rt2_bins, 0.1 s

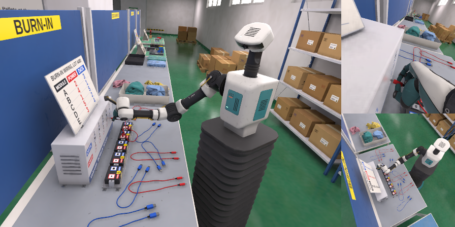R 469 -609 945, 34 -24 -91, -58 -82 0, 0, tips 17 36 105, 19 56 108, 7 45 62, -10 43 55, -22 42 51. Base. Camera 856 581 1619, -52 -73 -44, -83 55 8

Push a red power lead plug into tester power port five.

0 128 128 128 128 128 128 255 128 129 127 128 127 127 128 128 128 128 128 128 128 128 128 128 128 128
